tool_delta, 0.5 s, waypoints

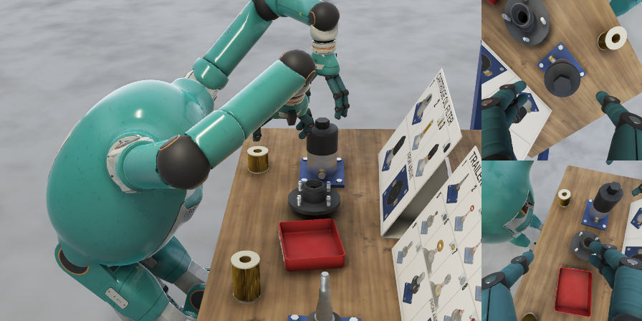R 58 620 1321, -12 83 54, 97 0 23, 85, tips 0 -52 145, 12 50 147, -12 50 147. L 183 667 1577, 0 100 0, -64 0 77, 107, tips 0 62 145, 12 -62 146, -12 -62 147. Base. Camera 870, -2 46 89, 100 5 0

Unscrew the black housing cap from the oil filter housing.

R500500500500500500501t500500500i500500500m500500500 L502503541500500511493t500496500i500504500m500502500
